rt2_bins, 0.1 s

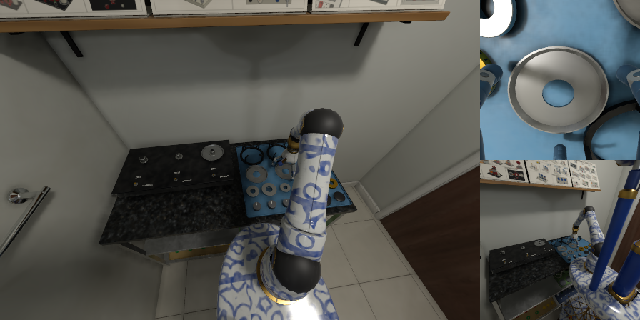R 533 -194 36, 0 -1 -100, 99 10 0, 136, tips 0 -77 147, 65 38 146, -66 38 146. Base. Camera 17 141 757, 64 -9 -76, -13 -99 0

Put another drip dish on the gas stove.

0 128 128 128 128 128 128 12 128 128 128 128 128 128 128 128 128 128 128 128
